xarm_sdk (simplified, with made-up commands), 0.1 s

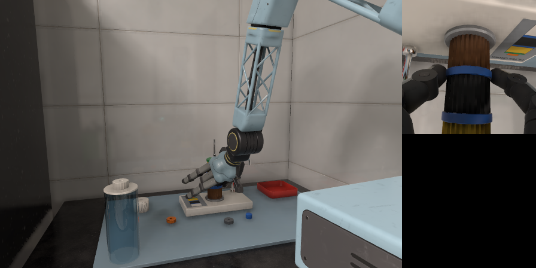R 835 28 98, 72 2 -70, -3 100 0, 51, tips 0 -39 176, 30 113 166, 0 36 178, -30 111 168. Camera -33 414 415, 93 -35 -13, -36 -93 -1
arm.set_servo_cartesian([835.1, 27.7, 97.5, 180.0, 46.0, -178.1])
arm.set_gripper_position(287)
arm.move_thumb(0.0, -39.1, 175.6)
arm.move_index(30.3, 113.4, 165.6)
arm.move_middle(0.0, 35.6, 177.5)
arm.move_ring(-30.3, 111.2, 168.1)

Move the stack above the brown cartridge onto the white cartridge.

arm.set_servo_cartesian([836.2, 27.9, 97.6, 180.0, 46.0, -178.1])
arm.set_gripper_position(203)
arm.move_thumb(0.0, -19.4, 170.6)
arm.move_index(30.3, 105.4, 170.6)
arm.move_middle(0.0, 6.1, 168.6)
arm.move_ring(-30.3, 109.0, 169.3)
